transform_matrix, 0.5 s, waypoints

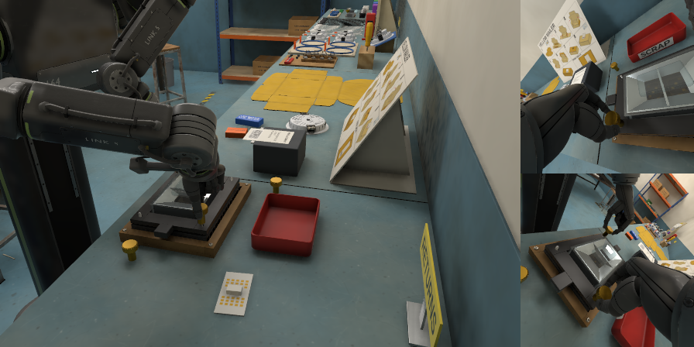R 541 -125 83, 0 0 -100, -50 87 0, 11, tips 12 23 104, 12 55 105, 6 37 53, -9 35 47, -18 35 43. L 381 11 83, 0 0 -100, -69 -72 0, 11, tips 14 -23 104, 13 -55 106, 6 -38 53, -9 -36 47, -19 -36 42. Base. Camera 929 -600 473, -43 77 -47, 87 49 -1
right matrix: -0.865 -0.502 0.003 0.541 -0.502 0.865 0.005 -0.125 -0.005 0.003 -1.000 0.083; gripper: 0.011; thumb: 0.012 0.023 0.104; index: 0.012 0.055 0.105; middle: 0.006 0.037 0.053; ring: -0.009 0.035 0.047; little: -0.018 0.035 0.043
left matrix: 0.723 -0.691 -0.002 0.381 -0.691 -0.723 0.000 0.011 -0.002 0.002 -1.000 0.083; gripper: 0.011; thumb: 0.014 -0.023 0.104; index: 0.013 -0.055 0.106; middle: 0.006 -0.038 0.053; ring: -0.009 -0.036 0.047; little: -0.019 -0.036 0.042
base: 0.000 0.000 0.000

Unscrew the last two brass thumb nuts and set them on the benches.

right matrix: -0.983 -0.184 0.002 0.567 -0.184 0.983 0.005 -0.128 -0.003 0.005 -1.000 0.098; gripper: 0.000; thumb: 0.012 0.035 0.101; index: 0.015 0.041 0.101
left matrix: 0.449 -0.894 -0.004 0.392 -0.894 -0.449 0.002 0.039 -0.003 0.002 -1.000 0.099; gripper: 0.000; thumb: 0.014 -0.037 0.100; index: 0.015 -0.039 0.101; middle: 0.006 -0.038 0.052; ring: -0.008 -0.035 0.047; little: -0.018 -0.036 0.042
base: 0.000 0.000 -0.001
